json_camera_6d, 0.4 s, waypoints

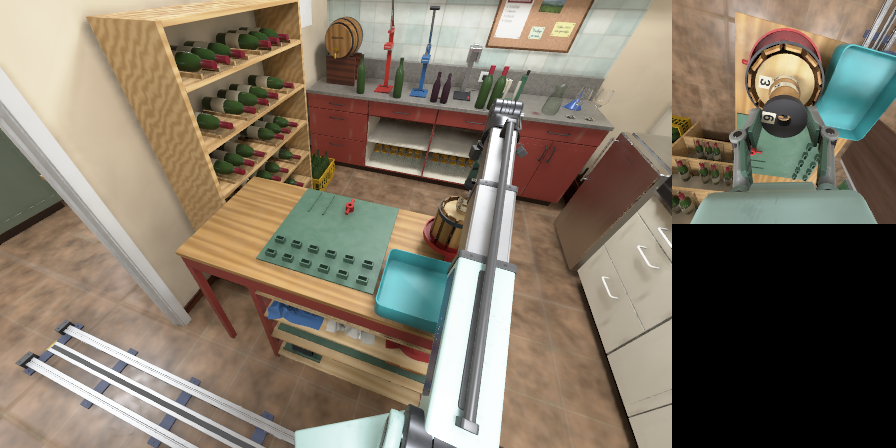R 456 -134 888, 1 72 69, -9 69 -72, 56. Base. Camera 828, 0 -73 -69
{"arm": {"position": [0.456, -0.134, 0.888], "rotation": [0.996, 0.059, -0.069, -0.090, 0.689, -0.720], "gripper": 0.056}, "base": [0.000, 0.000, 0.000]}

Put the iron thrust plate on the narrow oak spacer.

{"arm": {"position": [0.456, -0.112, 0.908], "rotation": [0.996, 0.058, -0.069, -0.089, 0.690, -0.718], "gripper": 0.046}, "base": [0.000, -0.001, 0.000]}
